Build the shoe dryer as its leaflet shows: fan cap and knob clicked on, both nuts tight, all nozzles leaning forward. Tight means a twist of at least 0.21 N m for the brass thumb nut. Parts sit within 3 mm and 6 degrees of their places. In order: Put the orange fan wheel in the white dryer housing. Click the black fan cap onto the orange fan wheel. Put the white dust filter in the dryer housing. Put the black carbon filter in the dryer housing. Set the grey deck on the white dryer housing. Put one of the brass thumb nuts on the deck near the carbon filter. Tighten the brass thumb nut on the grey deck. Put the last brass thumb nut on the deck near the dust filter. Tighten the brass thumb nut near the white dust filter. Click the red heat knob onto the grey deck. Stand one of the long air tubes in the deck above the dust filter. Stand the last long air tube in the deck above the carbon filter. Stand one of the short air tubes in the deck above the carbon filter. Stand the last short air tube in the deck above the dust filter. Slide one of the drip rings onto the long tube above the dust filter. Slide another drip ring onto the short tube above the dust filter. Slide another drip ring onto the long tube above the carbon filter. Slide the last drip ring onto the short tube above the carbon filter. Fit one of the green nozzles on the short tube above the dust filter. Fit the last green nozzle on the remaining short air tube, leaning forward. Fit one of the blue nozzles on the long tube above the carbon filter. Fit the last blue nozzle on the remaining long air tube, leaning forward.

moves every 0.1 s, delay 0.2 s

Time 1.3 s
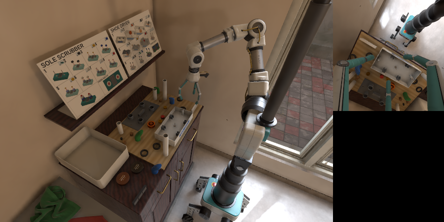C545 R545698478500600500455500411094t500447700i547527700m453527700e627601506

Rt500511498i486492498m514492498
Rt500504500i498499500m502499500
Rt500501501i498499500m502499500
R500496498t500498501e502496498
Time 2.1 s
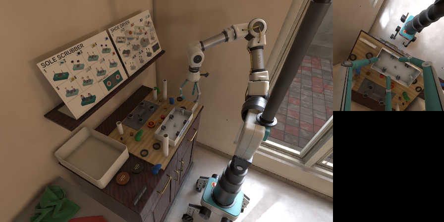C545 R545696477500600500455500411071t500458700i536521699m464521699e627598504

R500470498e503476501
R500470498e503477501
R500474499e502478502
R500475499e502479503
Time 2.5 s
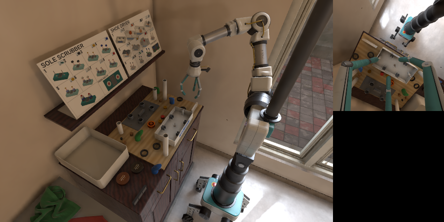C545 R545685477500600500455500411071t500458700i536521699m464521699e628589503

R500476499e501479503
R500475498e502478503
R501475498e501478503
R501474498e502477502
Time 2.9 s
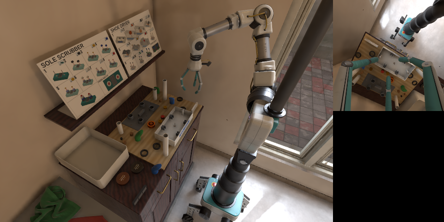C545 R545678477500600500455500411071t500458700i536521699m464521699e628582503

R501476499e501478503
R500475499e501477502
R500475499e501477503
R500476498e501477503
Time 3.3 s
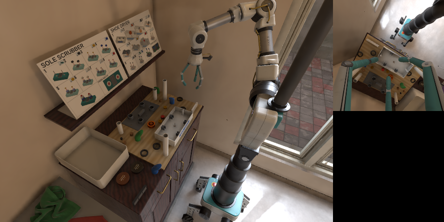C545 R545669477500600500455500411071t500458700i536521699m464521699e628573503

R501481498e499478504
R501487498e500486504
R500494498
hold
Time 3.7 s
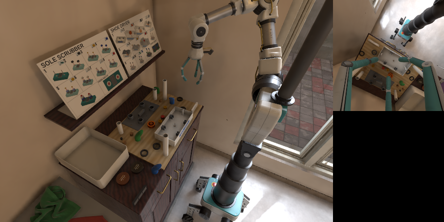C545 R545660477500600500455500411071t500458700i536521699m464521699e627563503

hold
hold
hold
B503506500
B508517500
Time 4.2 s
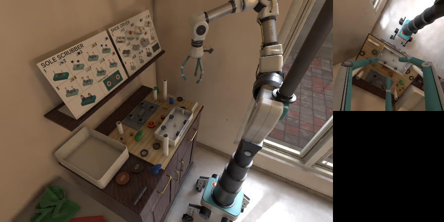C545 R545659477500600500455500411071t500458700i536521699m464521699e627563503

B514530500
B519541500
B523550499
B525554499
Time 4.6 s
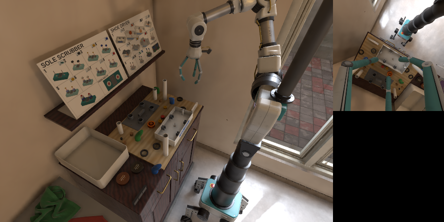C545 R541660475499600499455499411071t500458700i536521699m464521699e620562498

B525554500
B524551500
B522544500
B518535500
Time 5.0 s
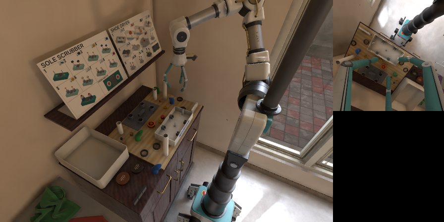C545 R518659456500600500455500411071t500458700i536521699m464521699e600562481

B512525500
B506513500
hold
hold
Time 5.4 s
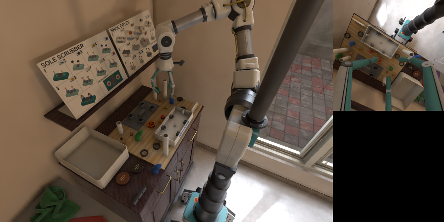C545 R503659445500600500454500411071t500458700i536521699m464521699e587563472

hold
hold
hold
hold
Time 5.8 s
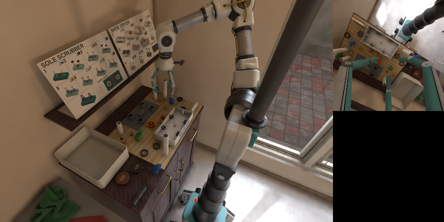C545 R505659447500600499455499411071t500458700i536521699m464521699e588563473

R499498494
hold
hold
hold
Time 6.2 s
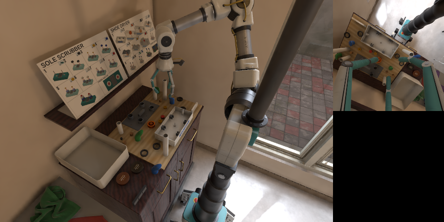C545 R504659445500600500455500411071t500458700i536521699m464521699e586563471

hold
R501498500
R501497503500500501500
R502495509501500502500
